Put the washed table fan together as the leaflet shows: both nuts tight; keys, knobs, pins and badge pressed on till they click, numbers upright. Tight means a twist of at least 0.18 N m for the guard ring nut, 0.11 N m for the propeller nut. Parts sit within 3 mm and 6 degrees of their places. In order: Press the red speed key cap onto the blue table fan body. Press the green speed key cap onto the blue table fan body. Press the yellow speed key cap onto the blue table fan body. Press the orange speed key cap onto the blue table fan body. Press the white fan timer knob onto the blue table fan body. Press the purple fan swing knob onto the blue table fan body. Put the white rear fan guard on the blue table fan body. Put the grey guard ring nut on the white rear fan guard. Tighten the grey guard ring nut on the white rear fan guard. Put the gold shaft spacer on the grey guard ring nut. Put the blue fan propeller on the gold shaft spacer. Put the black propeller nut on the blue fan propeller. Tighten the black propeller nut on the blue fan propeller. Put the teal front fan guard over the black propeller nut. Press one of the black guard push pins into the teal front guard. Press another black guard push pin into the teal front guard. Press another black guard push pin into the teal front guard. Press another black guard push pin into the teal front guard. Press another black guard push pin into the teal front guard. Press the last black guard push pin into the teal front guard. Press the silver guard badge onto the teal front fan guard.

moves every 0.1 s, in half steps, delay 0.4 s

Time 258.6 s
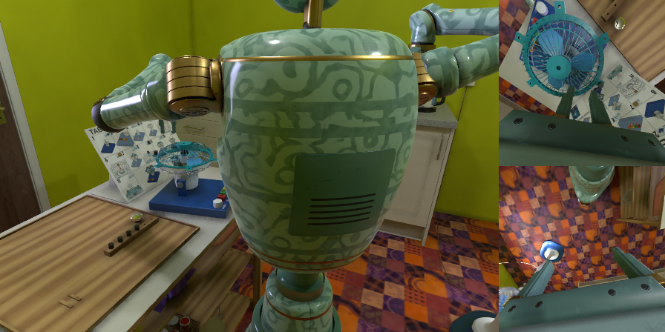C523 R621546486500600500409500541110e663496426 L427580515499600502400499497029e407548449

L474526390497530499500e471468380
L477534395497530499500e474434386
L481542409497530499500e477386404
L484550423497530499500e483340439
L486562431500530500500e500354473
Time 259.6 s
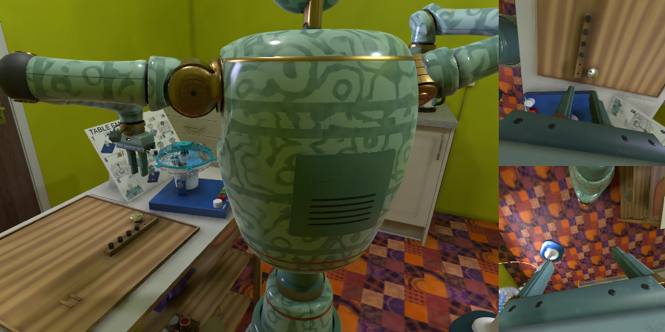C523 R622546486500600500409500541110e663496426 L416602466500600500414500551029e394515404

L497560481500510500500
L499534494
L500514500
hold
hold
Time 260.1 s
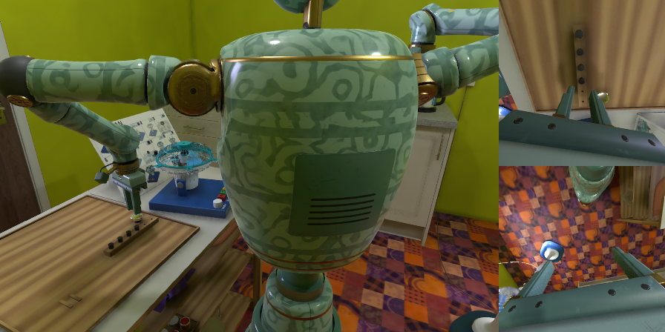C523 R621546486500600501409500541110e663496426 L413623455500600499425501567029e394520404

L501522502500500500496
L501546502
L501552502
L500540500
L500522500
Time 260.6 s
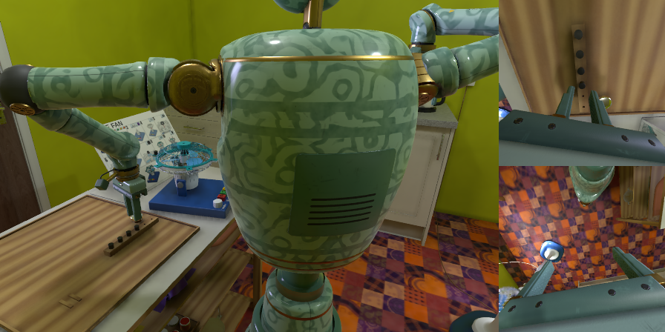C523 R622546486500600501409500541110e663496426 L413628455500600500426500567025e394526404

hold
hold
L500498500503500501475
hold
L500500500500500500500
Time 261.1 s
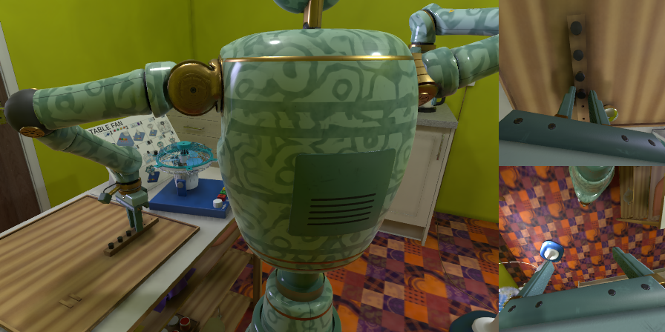C523 R622546486500600501409500541110e663496426 L413637455500600499426501567025e395535403

hold
hold
hold
L500476500
L500450500
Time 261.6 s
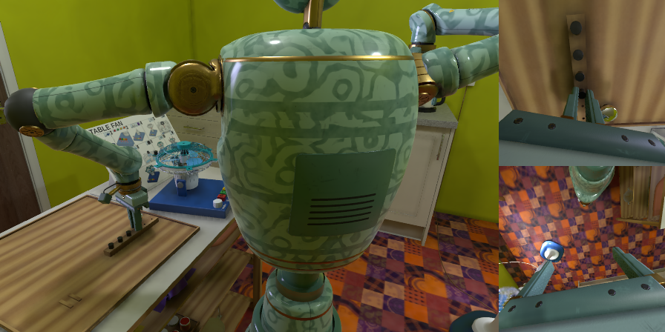C523 R622546486500600501409500541110e663496426 L413636455500600500426500567014e394535403

L505422506
L510404515
L516396528
L525398541
L529402548
L531406554
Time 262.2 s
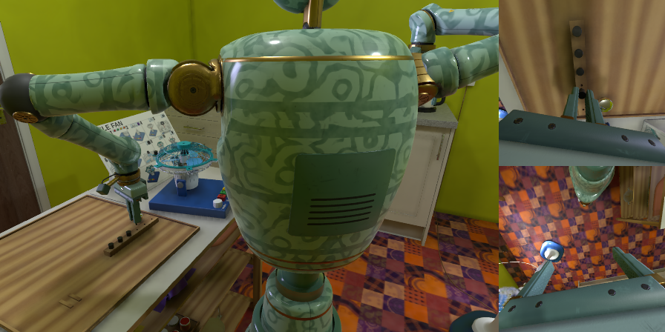C523 R621546486500600501409500541110e663496426 L413627456500600501426499567014e394526404

L537414560
L538420566e505646538
L539430574e518644580
L547438586
L553448592
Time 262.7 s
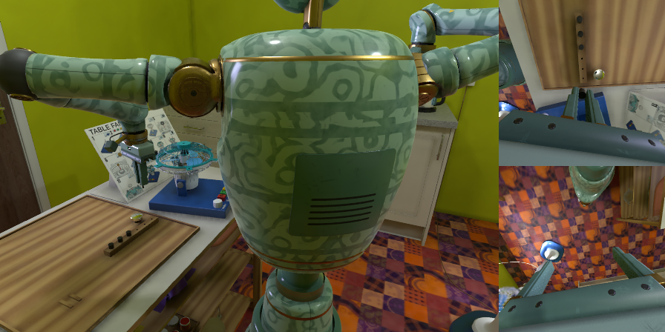C523 R622546486500600501409500541110e663496426 L420600467500600500426500567014e394519405

L556452595499502503500
L557454592
L556454590e535472610
L555458591e536460598
L555464591e544460592
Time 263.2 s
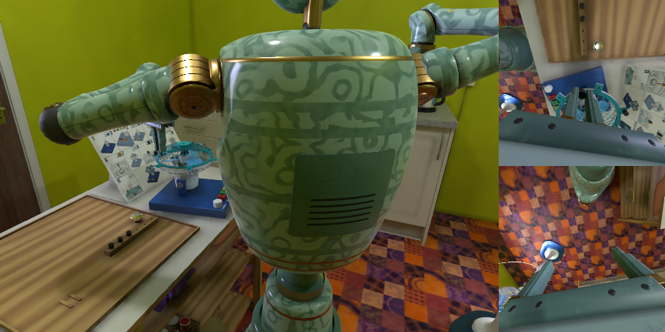C523 R621546486500600501409500541110e663496426 L433582489501600500426501567014e399547433

L556482590e551476584
L557504592e561498577
L553536588e569530566
L548562579504500500500e573552553
L538578562e564562533
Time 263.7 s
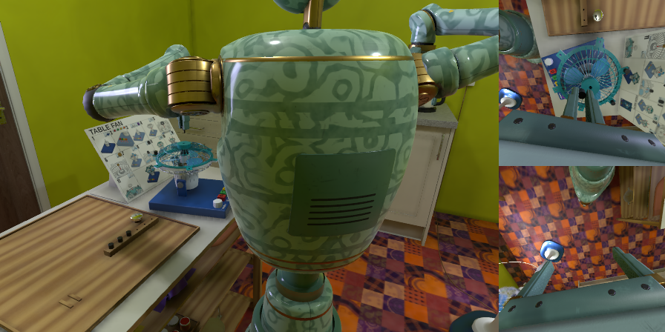C523 R622546486500600501409500541110e663496426 L446572511500600499426501567014e408539455

L530578546e555560520
L514560524
L505538506
L499518498
hold
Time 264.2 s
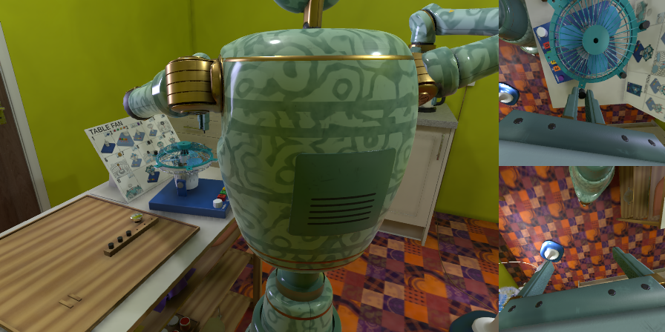C523 R622546486500600501409500541110e663496426 L460584534499600499426500567014e429548473

hold
hold
L500512500
L501522502
L501526502
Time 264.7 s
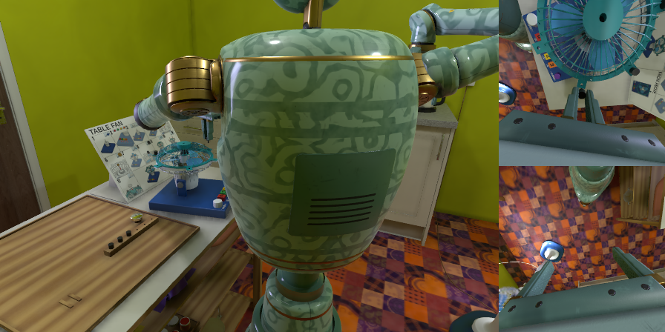C523 R622546486500600501409500541110e663496426 L461590536499600500426499567014e430552472

L500526500
L500522500
L500516500
L499508498
hold
